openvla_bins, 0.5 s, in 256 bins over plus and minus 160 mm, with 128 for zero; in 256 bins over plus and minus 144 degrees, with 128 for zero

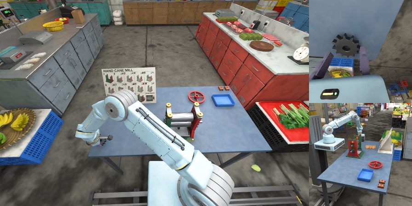R -355 269 750, 0 64 77, 33 72 -61, 72. Base. Head 0 49. Camera 780, 0 -65 -76

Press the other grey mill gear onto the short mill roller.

128 138 143 128 128 128 255 128 128 128 128 128
